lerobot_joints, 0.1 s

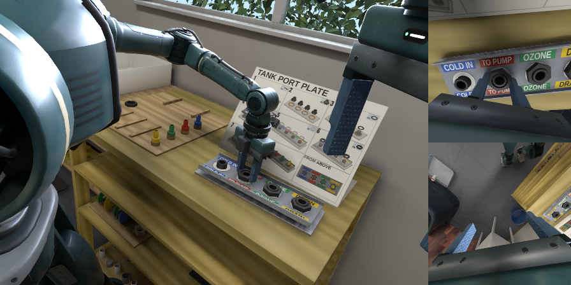R joints -18 132 35 107 -49 89 -144, 383 -290 1226, 0 0 -100, 0 100 0, 110. L joints 80 39 -96 93 81 -78 -104, 484 181 908, 1 0 -100, 36 -93 0, 43. Torso joints 451. Base. Camera 198 -449 1341, 24 85 -46, 97 -20 13
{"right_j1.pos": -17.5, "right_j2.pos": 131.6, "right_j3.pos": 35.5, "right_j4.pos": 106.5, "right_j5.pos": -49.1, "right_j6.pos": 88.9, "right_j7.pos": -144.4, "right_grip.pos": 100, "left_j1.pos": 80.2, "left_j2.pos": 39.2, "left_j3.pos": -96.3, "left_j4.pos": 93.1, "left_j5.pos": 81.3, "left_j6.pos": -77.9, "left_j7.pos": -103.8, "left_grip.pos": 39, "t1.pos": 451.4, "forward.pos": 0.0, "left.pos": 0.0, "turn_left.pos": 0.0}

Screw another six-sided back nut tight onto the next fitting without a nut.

{"right_j1.pos": -17.5, "right_j2.pos": 131.6, "right_j3.pos": 35.5, "right_j4.pos": 106.4, "right_j5.pos": -49.0, "right_j6.pos": 89.0, "right_j7.pos": -144.5, "right_grip.pos": 100, "left_j1.pos": 81.5, "left_j2.pos": 38.9, "left_j3.pos": -98.0, "left_j4.pos": 92.9, "left_j5.pos": 82.3, "left_j6.pos": -76.9, "left_j7.pos": -131.6, "left_grip.pos": 32, "t1.pos": 450.7, "forward.pos": -0.1, "left.pos": 0.0, "turn_left.pos": 0.0}
